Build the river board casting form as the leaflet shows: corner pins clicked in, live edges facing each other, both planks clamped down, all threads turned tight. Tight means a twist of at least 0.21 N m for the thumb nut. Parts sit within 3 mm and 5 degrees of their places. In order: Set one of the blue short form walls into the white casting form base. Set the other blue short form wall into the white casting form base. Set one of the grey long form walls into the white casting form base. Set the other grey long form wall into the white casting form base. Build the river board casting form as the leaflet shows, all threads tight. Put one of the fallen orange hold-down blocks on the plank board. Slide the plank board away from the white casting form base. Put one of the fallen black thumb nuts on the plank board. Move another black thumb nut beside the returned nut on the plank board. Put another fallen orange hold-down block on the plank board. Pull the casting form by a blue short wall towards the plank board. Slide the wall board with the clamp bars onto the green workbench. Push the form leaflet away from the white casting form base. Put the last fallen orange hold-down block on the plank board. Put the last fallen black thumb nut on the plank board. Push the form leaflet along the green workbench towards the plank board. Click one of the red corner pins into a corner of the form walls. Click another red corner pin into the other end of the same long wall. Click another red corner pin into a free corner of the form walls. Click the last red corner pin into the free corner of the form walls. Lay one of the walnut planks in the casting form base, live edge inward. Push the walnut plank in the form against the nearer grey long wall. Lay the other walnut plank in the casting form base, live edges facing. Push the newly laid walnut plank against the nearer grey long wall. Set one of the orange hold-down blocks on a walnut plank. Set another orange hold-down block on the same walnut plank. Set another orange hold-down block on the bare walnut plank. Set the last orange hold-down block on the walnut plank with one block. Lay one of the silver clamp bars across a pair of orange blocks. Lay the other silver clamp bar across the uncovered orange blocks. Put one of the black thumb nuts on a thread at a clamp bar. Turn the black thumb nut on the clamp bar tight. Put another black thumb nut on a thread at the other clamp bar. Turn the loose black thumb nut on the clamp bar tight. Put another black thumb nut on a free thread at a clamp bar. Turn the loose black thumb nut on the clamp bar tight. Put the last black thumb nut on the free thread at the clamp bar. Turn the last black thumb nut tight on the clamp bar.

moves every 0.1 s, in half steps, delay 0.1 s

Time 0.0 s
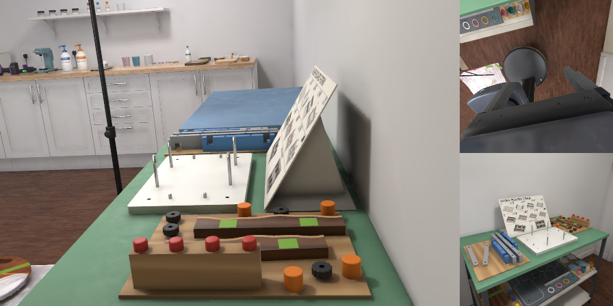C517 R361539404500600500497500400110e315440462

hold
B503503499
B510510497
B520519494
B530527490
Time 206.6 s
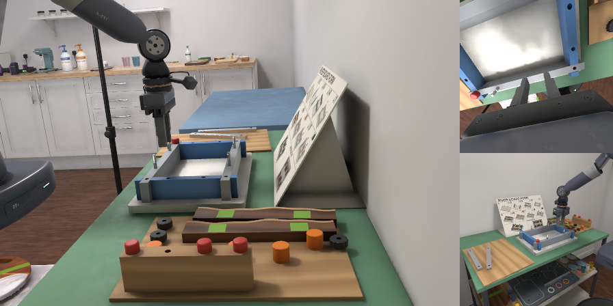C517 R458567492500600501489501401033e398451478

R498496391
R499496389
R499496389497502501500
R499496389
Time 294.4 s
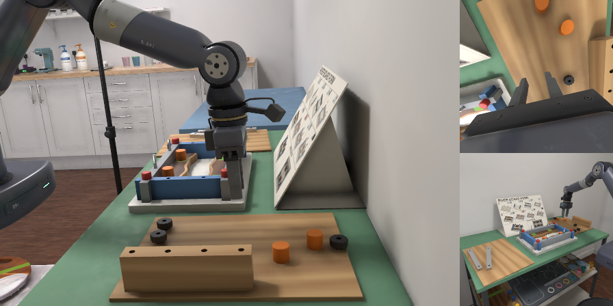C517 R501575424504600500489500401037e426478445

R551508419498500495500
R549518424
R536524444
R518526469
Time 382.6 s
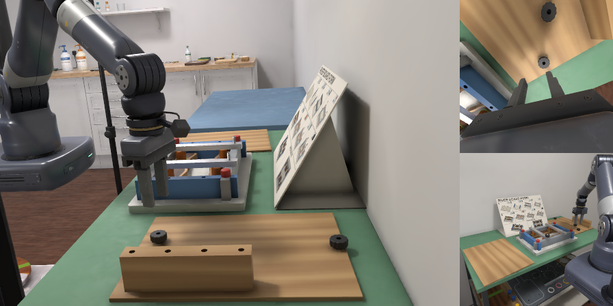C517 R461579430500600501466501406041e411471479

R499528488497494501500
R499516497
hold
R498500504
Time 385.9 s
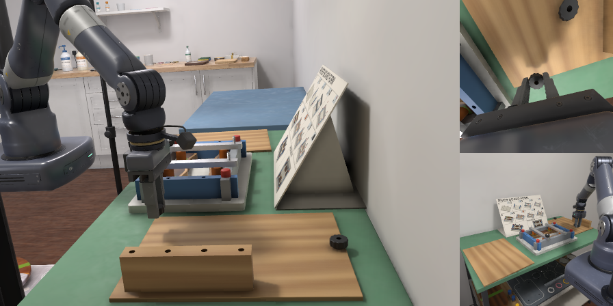C517 R460584436500600500488500401029e412470481

R485470585502466501500
R487470586502466501500
R487468586500466500500
R485468585500466500500
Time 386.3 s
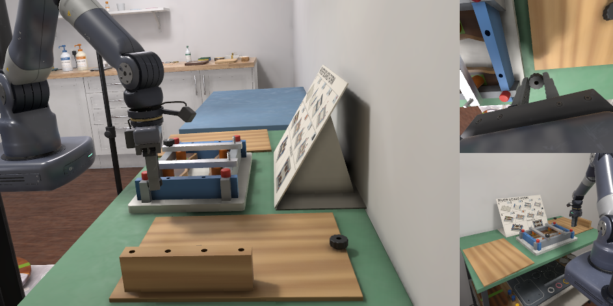C517 R457577454500600500515500401029e407460493

R485470585500464500500
R485470585502464501500
R486470583502466501500
R485472585500466500500
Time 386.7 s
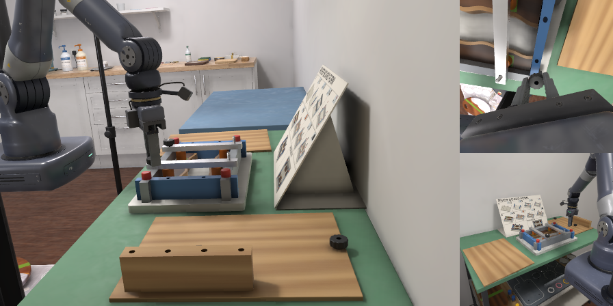C517 R454570472500600500540500409029e401452504

R488484575500470500500
R488498562502476501500
R492510541502484501500
R495516522501492498500
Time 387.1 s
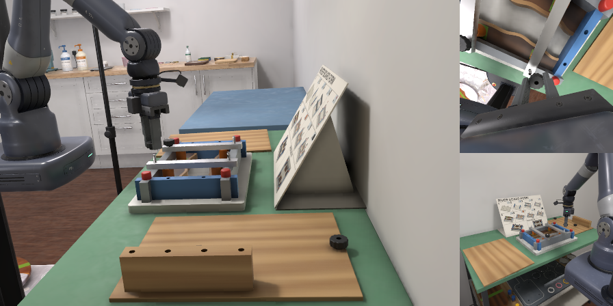C517 R452567488499600500560500420029e396448513

R497516510
R498510504
hold
hold
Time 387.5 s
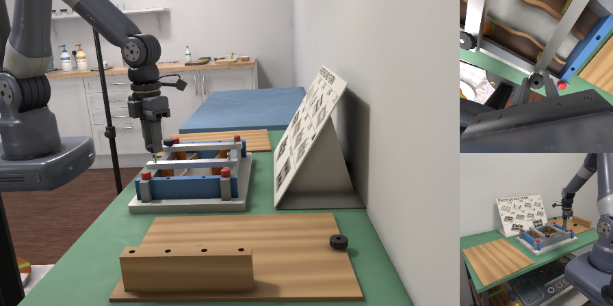C517 R452570491500600501563500422029e397448513

hold
R499504502
R499508502
R497512501
R496512503
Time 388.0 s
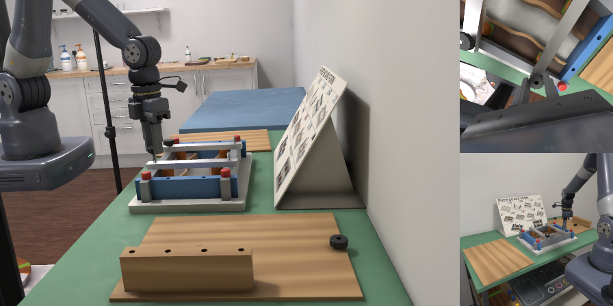C517 R452571491500600501563500422029e398449513

R496516503499498502500
R496522503
R496526503500500500500
R495528502
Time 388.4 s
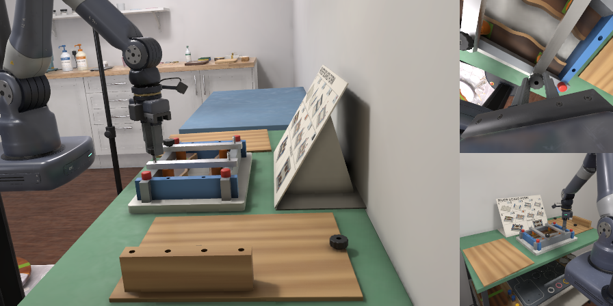C517 R452571491500600500564500423029e399449513

R496526500
R494522499
hold
hold
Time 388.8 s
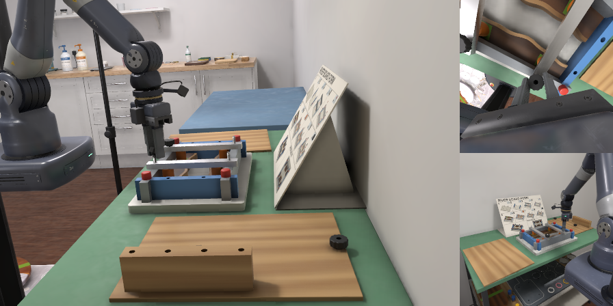C517 R452574491500600500563500423029e401450512

R496506500
R496498503
R496490503
R498484504500500500500
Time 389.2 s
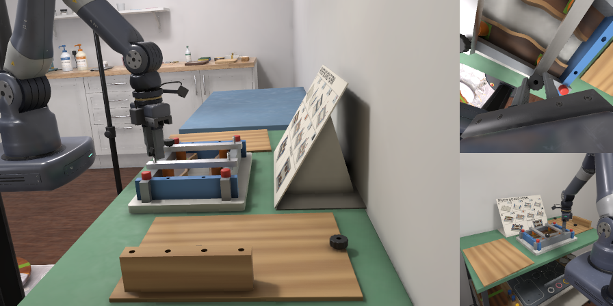C517 R452574491500600501563500422029e400450512

R499486502
R501492503
hold
hold
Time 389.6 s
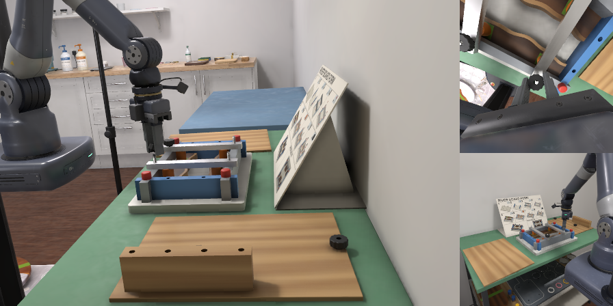C517 R452571491500600501563500422029e399449513

hold
R497500501503500495500
R497500501507500490500
R496500503514500482500
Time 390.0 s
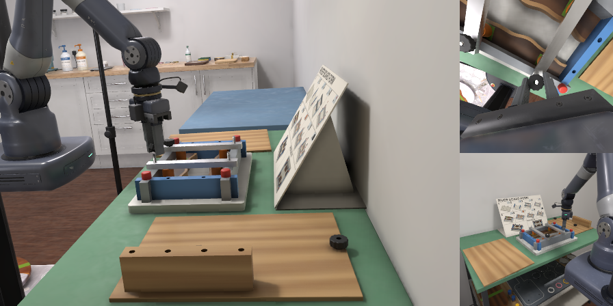C517 R452571491503600502563500422029e398449513

R498500504519500476500
R498500504520500474500
R499500502521500473500
R497498501521500473500
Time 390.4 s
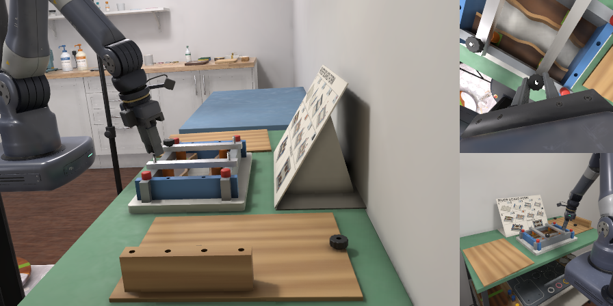C517 R452571492519597516563500422029e395448510

R497498501520498474500
R499498502515498481500
R499500502509500487500
R499502502
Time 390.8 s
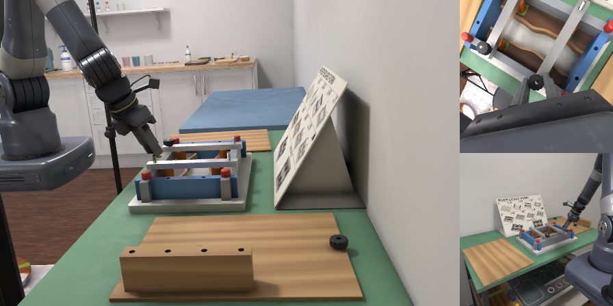C517 R452571491535589529563500423029e393448505

R498504504501500498500
R498508504
R499512502
R499516502
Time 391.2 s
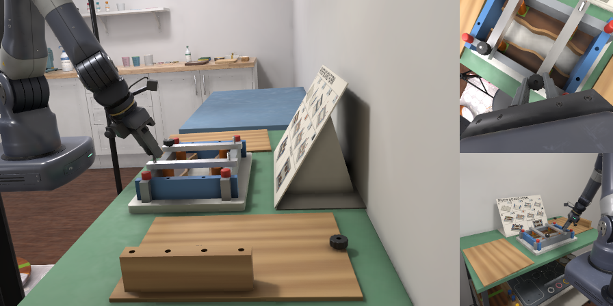C517 R452572491537588530563500423029e393449503

R497518501
R496512503
R496508503
R497506501
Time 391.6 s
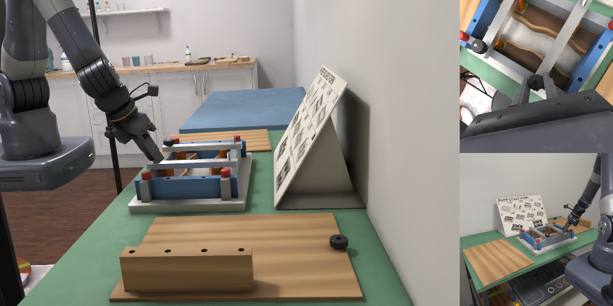C517 R452575491537588530563500423029e396450502

R497506501
hold
hold
R497504501516540513500
R497504501533580528500
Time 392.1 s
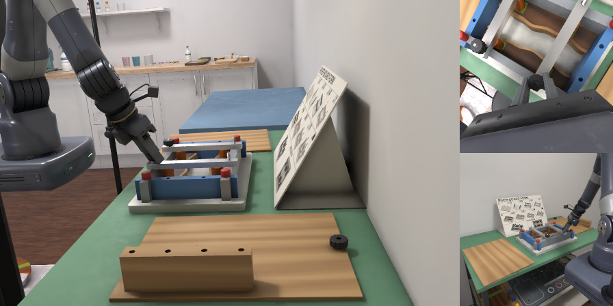C517 R452576491537588530563500423029e396451501

R496502503539596534500
R496502503547598536500
R498504504546596533500
R498502504546596533500
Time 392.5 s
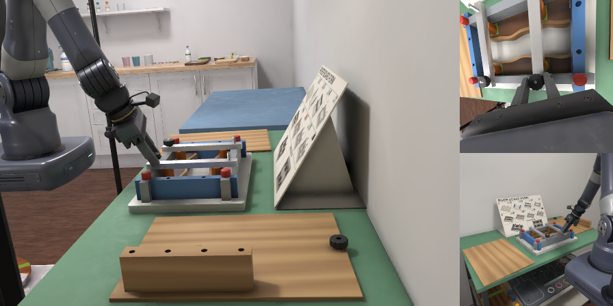C517 R452576491537589527510525404031e396450502

R493504505549600532500
R488504510550600533500
R485504517550598533500
R486504518552598534500
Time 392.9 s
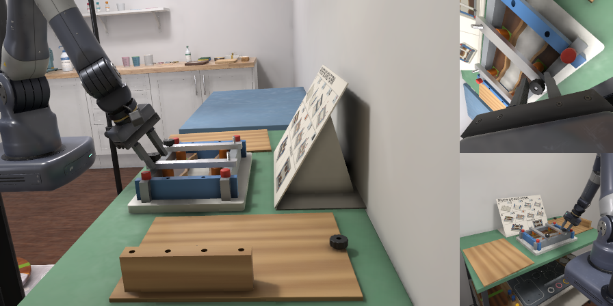C517 R454576489538589526433545441031e396450502

R499502511547598531500
R499500511535574523500
R500500504487470491500
hold
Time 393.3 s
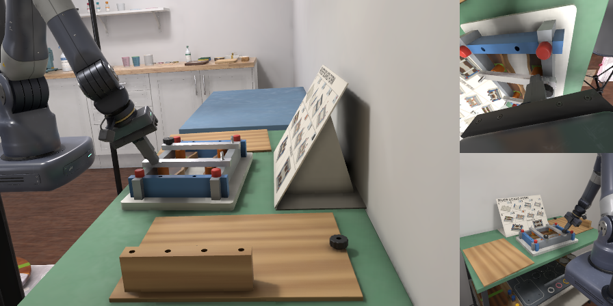C517 R452577490537589528407535511000e396451501

hold
R498502504503500499500
hold
R498500504500500500540
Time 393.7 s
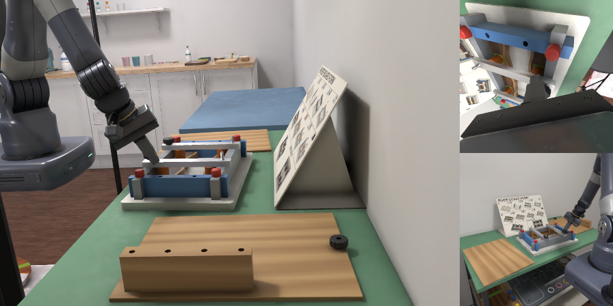C517 R452576490536589528410542484000e396450501

R498500504500500500500
R496502503
hold
hold
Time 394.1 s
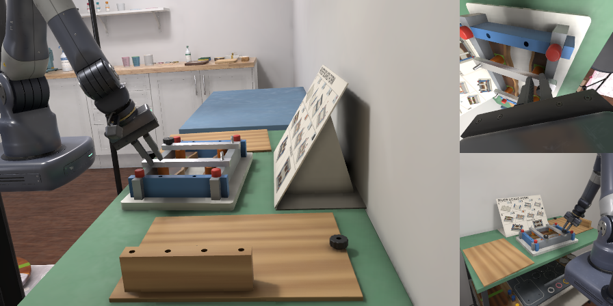C517 R452576490537589528411542484018e396450501

hold
hold
hold
R499494502
